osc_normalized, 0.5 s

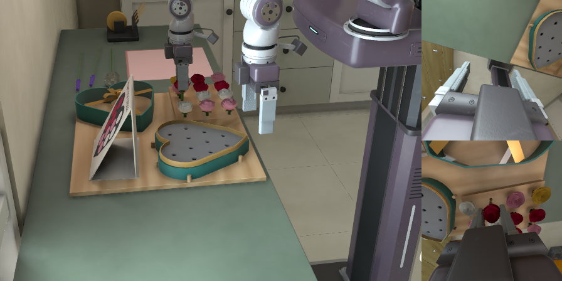R 414 -238 110, 0 0 -100, 0 -100 0, 36. L 318 250 240, -1 0 -100, 10 -100 0, 94. Base. Camera 586 1281 769, -14 -86 -48, -99 16 1

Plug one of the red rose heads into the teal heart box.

[0.012, 0.529, 0.239, -0.003, -0.003, 0.000, 0.32, 0.000, 0.002, 0.001, 0.000, 0.000, 0.000, -1.00, 0.000, 0.000, 0.000]
